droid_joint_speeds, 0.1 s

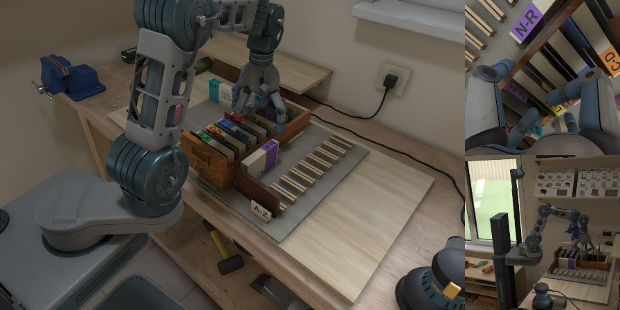R joints 52 -51 16 96 0 68 -82, 548 -137 114, 0 0 -100, 16 99 0, 144, tips 0 -81 158, 21 0 124, 0 81 158, -21 0 124. Torso joints 576. Base. Camera -105 -494 604, 63 42 -65, 57 -82 2

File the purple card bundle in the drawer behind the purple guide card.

[-0.05, 0.08, -0.13, -0.15, 0.00, 0.27, 0.06, 0.10, 0.000, 0.000, 0.000, 0.000, 0.000, 0.000, 0.000, 0.000, 0.000, 0.000, 0.000, 0.000, 0.000, 0.000, 0.000, 0.00]
